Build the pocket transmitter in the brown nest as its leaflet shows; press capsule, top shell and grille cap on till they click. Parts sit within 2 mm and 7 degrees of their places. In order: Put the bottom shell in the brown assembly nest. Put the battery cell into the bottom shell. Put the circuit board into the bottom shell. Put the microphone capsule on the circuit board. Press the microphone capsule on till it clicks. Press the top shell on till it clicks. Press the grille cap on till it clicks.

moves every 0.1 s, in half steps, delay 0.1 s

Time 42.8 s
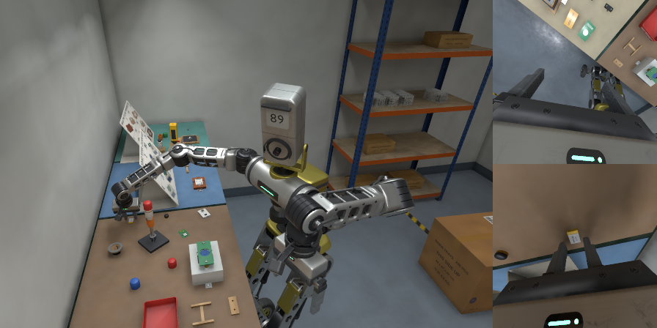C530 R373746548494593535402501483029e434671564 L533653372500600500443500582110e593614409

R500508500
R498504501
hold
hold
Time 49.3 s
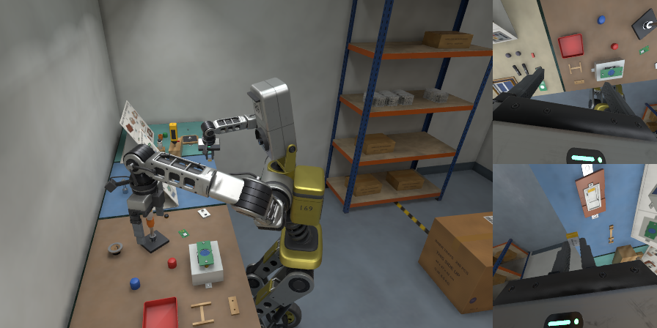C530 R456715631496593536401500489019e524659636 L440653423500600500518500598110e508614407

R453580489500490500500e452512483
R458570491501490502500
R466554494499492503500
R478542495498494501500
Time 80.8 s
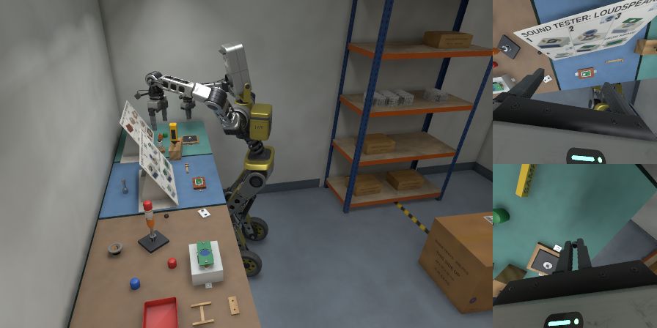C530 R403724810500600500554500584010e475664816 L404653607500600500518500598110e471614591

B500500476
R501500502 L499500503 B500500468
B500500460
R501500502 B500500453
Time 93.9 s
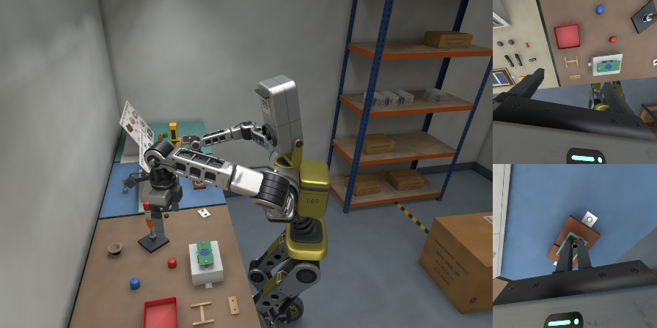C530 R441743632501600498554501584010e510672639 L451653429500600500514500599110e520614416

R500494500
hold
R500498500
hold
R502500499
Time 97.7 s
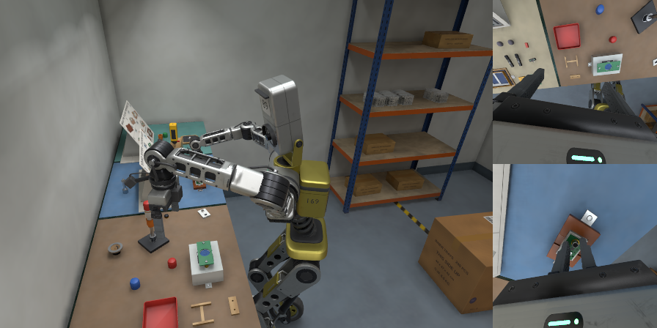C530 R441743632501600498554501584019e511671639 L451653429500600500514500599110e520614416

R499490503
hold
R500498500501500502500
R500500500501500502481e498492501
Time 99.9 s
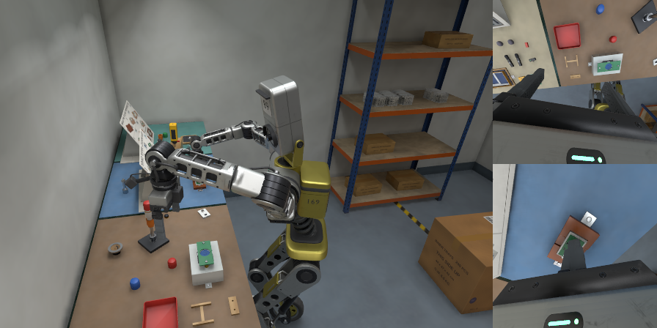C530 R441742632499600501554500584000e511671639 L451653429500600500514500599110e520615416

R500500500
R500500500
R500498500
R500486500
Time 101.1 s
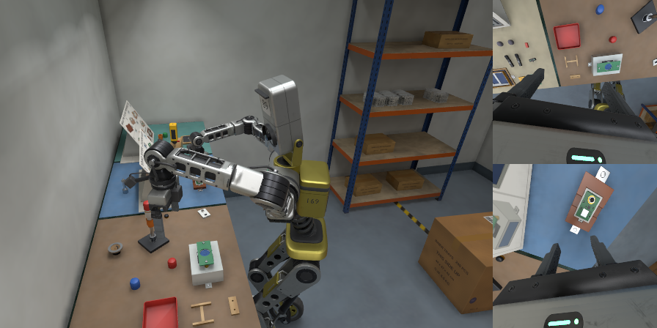C530 R447726607500600501564500576057e511664639 L451653429500600500514500599110e520614416

R520492402499514498500e470492479
R520506402499516498500
R521520404500516500500
R520534406498516501500
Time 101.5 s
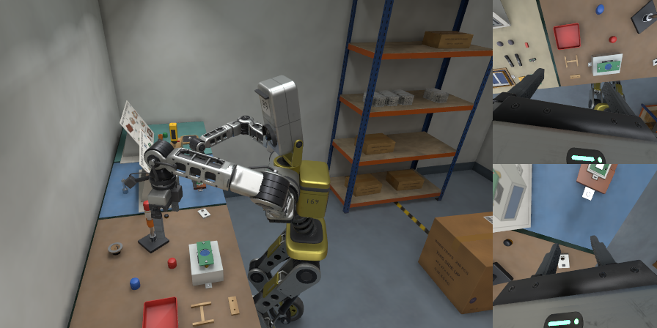C530 R451727586500600501573499569057e503663634 L451653429500600500514500599110e520614416

R520542411498516501500
R518544421500516500500
R514542431500514500500
R511536448497510499500e473510471
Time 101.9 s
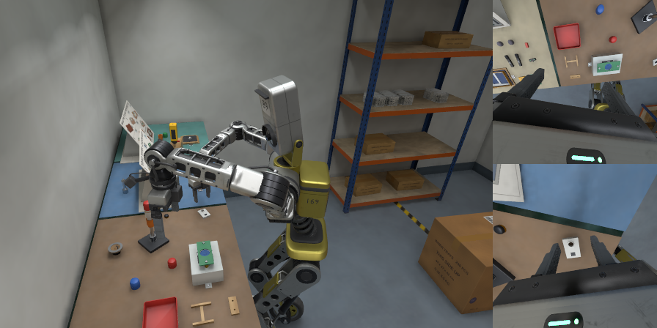C530 R455736568500600501580499559057e495668626 L451653429500600500514500599110e520614416

R507528463498508501500e483506479
R505518478500506500500
R504514485500504500500
R500512491
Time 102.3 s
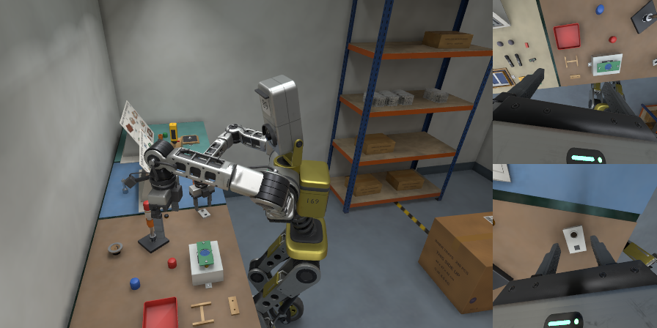C530 R456741562500600501583500555057e492670622 L451653429500600500514500599110e520614416

R500508496
hold
hold
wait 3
R500504500
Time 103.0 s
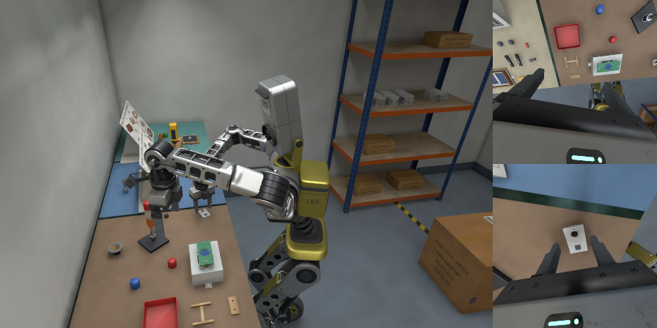C530 R456742561500600500583500555057e491670621 L451653429500600500514500599110e520614416

R501508502
R503512501
R503512501
R503512501
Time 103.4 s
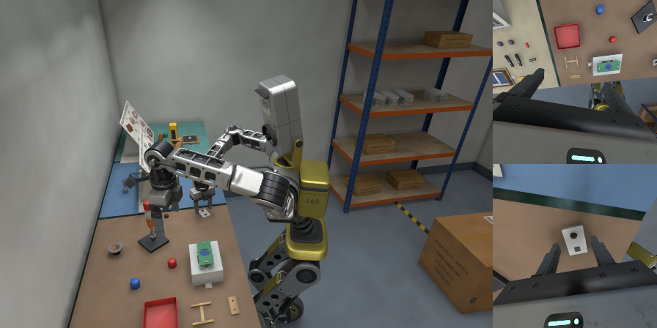C530 R456744561500600501583500555057e491671621 L451653429500600500514500599110e520614416

R500510500
R500512500
R500514500497500499487
R500514500
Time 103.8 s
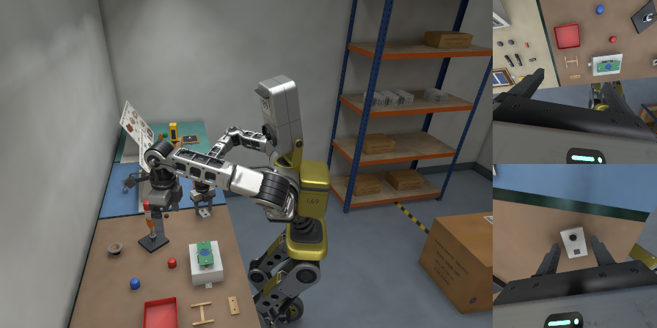C530 R456747561500600500583500555046e492673621 L451653429500600500514500599110e520614416

R500510500
hold
hold
R500500500500500500491
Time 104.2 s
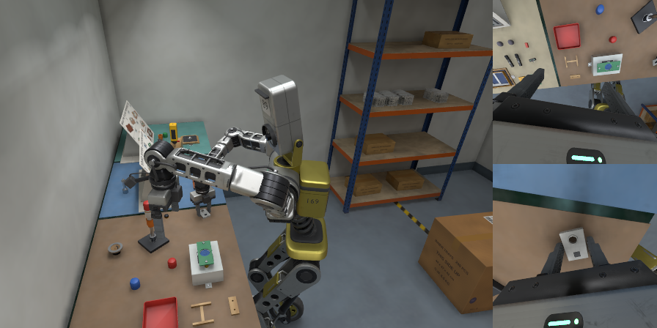C530 R456749561500600499583500555044e492674621 L451653429500600500514500599110e520614416

hold
hold
hold
R501486502500500500490
R500472504500502500490
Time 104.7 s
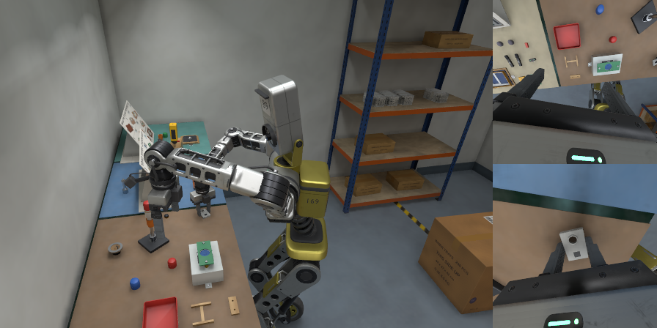C530 R456747562500600499583500555039e492673622 L451653429500600500514500599110e520614416

R494460520500506500490
R490454540500508500500
R487448561500510500500
R484446574502512499500
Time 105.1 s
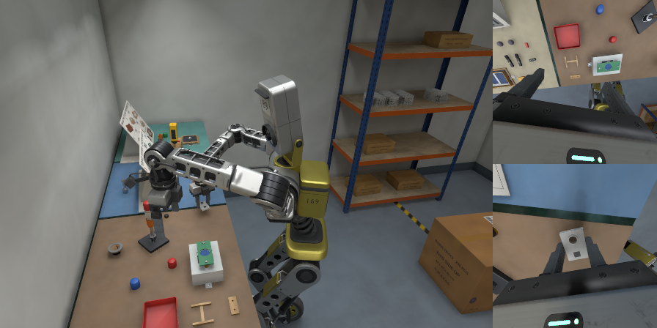C530 R455737570500600499586500550039e496669627 L451653429500600500514500599110e520614416

R483450581502512499500e538470537 Le500500500
R481456586500512500500
R479464590500514500500
R480474592500514500500
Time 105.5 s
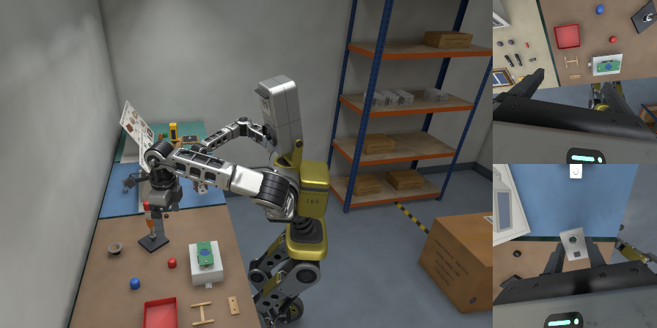C530 R451728589500600499591500542039e505664635 L451653429500600500514500599110e520614416

R479488594502514499500
R479504594502514499500
R480520594500514500500
R480530589501514502500e516508510
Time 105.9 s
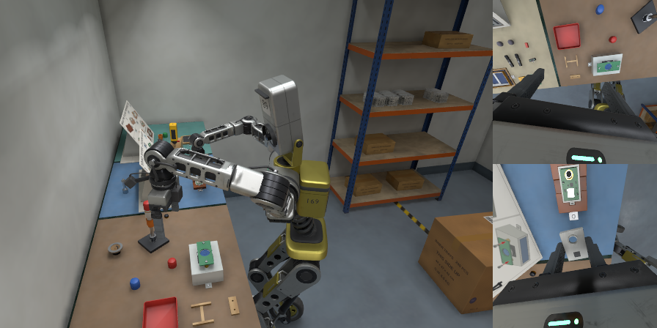C530 R446728610501600499595500532039e511665639 L451653429500600500514500599110e520614416

R482534579501512502500e510508506
R485532567501510502500e504510503
R489528552503508501500
R493522537502506499500
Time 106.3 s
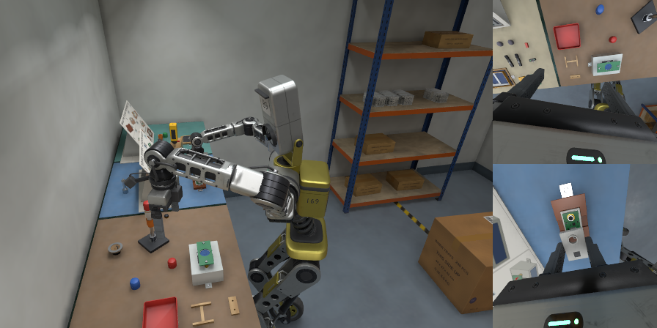C530 R443735625500600500597500524039e512667640 L451653429500600500514500599110e520614415

R495516522500504500500
R497512512
R499510507500502500500
R498506505
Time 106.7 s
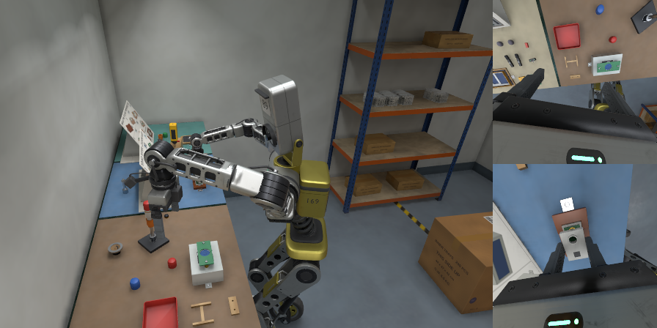C530 R442738628500600499598500522039e512669640 L451653429500600500514500599110e520614415

R499504503
hold
hold
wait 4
R500508500
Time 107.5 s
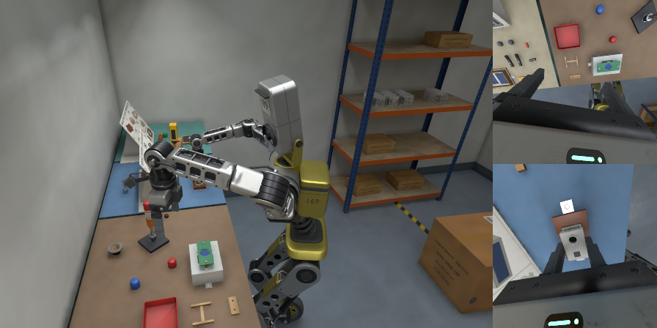C530 R442738629500600500598500521039e512669640 L451653429500600500514500599110e520614416

R499516498500502500500
R499520498
R499520498
R500514500
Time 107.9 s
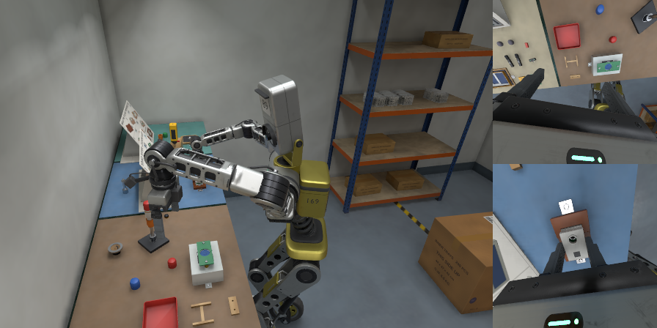C530 R442742628500600499598500521039e511670639 L451653429500600500514500599110e520614416

R500510500
R500506500
R499504498
hold
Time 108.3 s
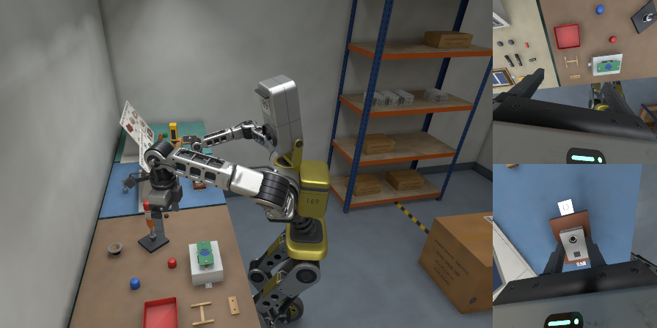C530 R442744628500600500598500521039e511671639 L451653429500600500514500599110e520614416

R500502500
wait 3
R500508500
R500514500
R500518500
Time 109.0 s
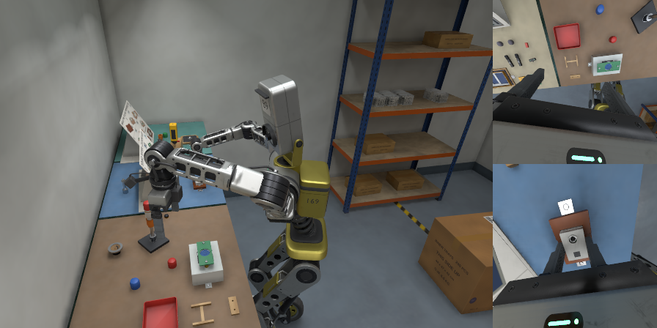C530 R442744628500600499598500521039e511671639 L451653429500600500514500599110e520614416

R500524500
R500530500
R500534500
hold
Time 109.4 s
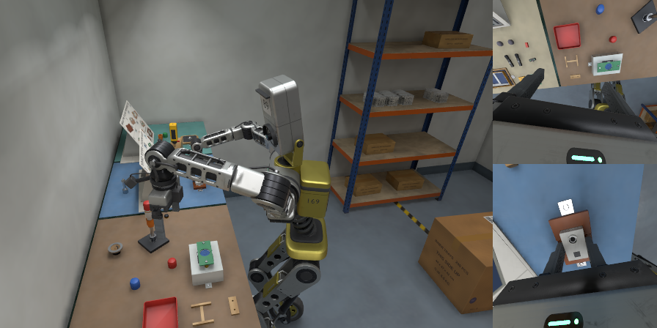C530 R442744628500600500598500520039e511672639 L451653428500600500514500599110e520614415

hold
hold
R502522499
R502512499
R502506499
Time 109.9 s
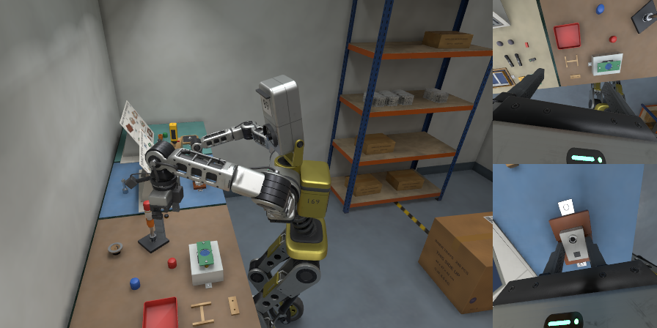C530 R442744628500600500598500521039e511672639 L451653429500600500514500599110e520614415

R500500500
R500498500
R500498500500500500510
hold
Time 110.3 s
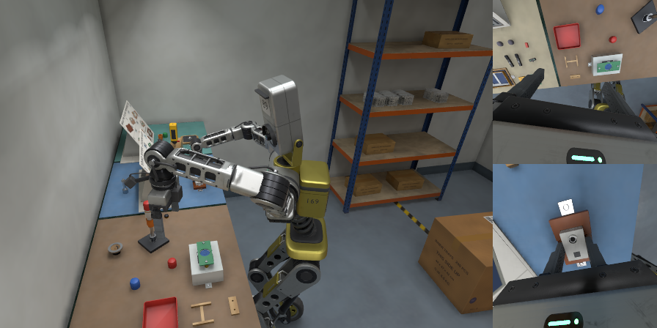C530 R442744628500600500598500521040e511672639 L451653429500600500514500599110e520614416

hold
hold
R500498500
R499484498
R499470494500500500486
